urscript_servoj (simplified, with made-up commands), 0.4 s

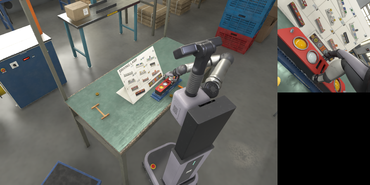R joints 127 62 36 131 -127 -40 61, 438 -140 881, 0 -2 -100, 92 39 -1, 57, tips 12 5 105, 20 74 105, 5 74 105, -9 36 47. Torso joints 746. Base. Camera -434 549 1915, 61 -30 -74, -42 -91 1
servoj([2.2166, 1.0849, 0.6208, 2.2839, -2.2211, -0.7007, 1.0673])
rq_move(75)
set_thumb([0.012, 0.005, 0.105])
set_index([0.020, 0.074, 0.105])
set_middle([0.005, 0.074, 0.105])
set_ring([-0.009, 0.036, 0.047])
set_torso([0.746])
set_base([0.000, 0.000, 0.0000])

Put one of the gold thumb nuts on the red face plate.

servoj([2.2145, 1.0863, 0.6190, 2.2834, -2.2244, -0.6991, 1.0670])
rq_move(38)
set_thumb([0.012, -0.001, 0.105])
set_index([0.020, 0.079, 0.106])
set_middle([0.005, 0.079, 0.106])
set_ring([-0.009, 0.034, 0.053])
set_base([0.000, 0.000, -0.0005])
